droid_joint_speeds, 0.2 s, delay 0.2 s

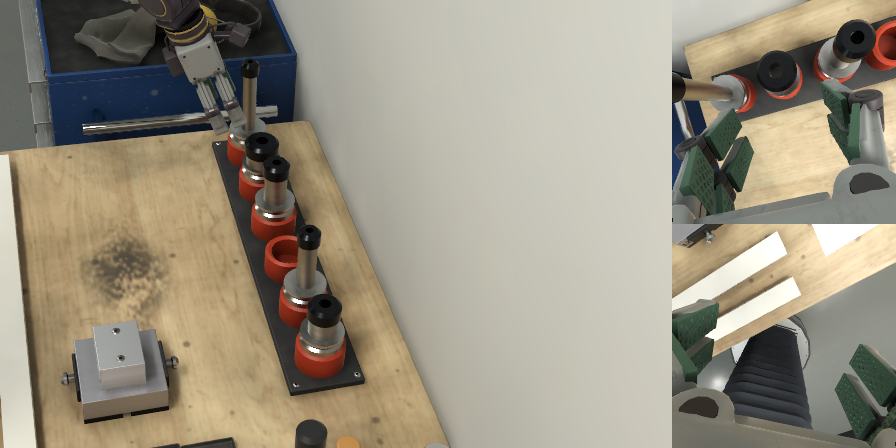R joints 99 17 -84 93 -81 98 -103, 505 50 242, 0 0 -100, 0 -100 0, 112. L joints 25 94 -20 96 78 -81 50, 524 668 195, 24 25 -94, 70 -71 -1, 76. Torso joints 384. Camera 1283 -491 1192, -32 68 -66, 87 49 8

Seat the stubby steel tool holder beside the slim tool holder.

[0.00, -0.01, 0.00, -0.01, 0.00, 0.00, 0.00, 0.00, 0.10, 0.22, -0.12, 0.21, 0.16, 0.06, 0.10, 0.32, 0.000]
